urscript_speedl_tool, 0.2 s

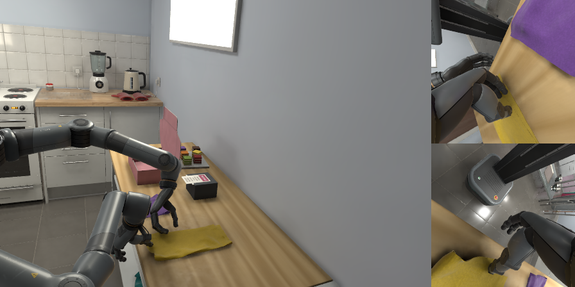R -208 687 860, 33 80 50, -88 46 -15, 81, tips 17 -3 124, 28 94 124, 6 95 124, -17 95 121. L -109 652 953, 54 78 -32, 78 -31 54, 27, tips 17 -25 123, 25 -68 124, 6 -69 124, -15 -69 121. Base. Camera 1478, 3 32 95, 100 -9 0

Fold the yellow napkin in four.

speedl(in_tool([-0.016, 0.001, 0.011, 0.00, 0.00, 0.00]), a=5) # right
rq_move(49) # right
set_thumb([0.000, 0.000, 0.000]) # right
set_index([0.000, 0.000, 0.000]) # right
set_middle([0.000, 0.000, 0.000]) # right
set_ring([0.000, 0.000, 0.000]) # right
speedl(in_tool([0.000, 0.000, 0.000, 0.00, 0.00, 0.00]), a=5) # left
rq_move(179) # left
set_thumb([0.000, 0.000, 0.000]) # left
set_index([0.000, -0.006, 0.001]) # left
set_middle([0.000, 0.000, 0.000]) # left
set_ring([0.000, 0.000, 0.000]) # left
set_base([0.000, 0.000, 0.00])
